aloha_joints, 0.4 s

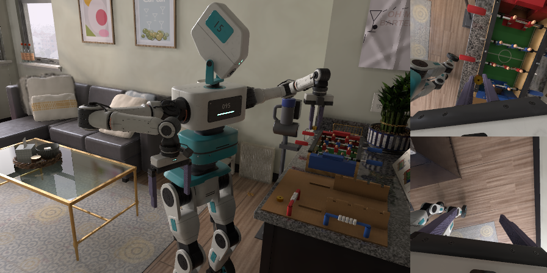R joints 51 99 -47 133 -83 89 -144, 287 -389 78, 0 0 -100, 0 -100 0, 128. L joints 116 89 -89 113 -78 114 160, 326 446 186, 0 0 -100, 73 68 0, 25. Torso joints 384. Base. Camera 1098 -936 655, -71 62 -34, 65 76 2
[2.021, 1.551, -1.560, 1.972, -1.370, 1.989, 2.786, 0.20, 0.886, 1.725, -0.825, 2.317, -1.454, 1.553, -2.513, 1.00, 0.384, 0.000, 0.000, 0.000]

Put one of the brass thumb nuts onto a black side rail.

[2.013, 1.600, -1.541, 1.926, -1.412, 2.018, 2.748, 0.00, 0.886, 1.725, -0.826, 2.318, -1.455, 1.553, -2.512, 1.00, 0.384, 0.000, 0.000, 0.000]
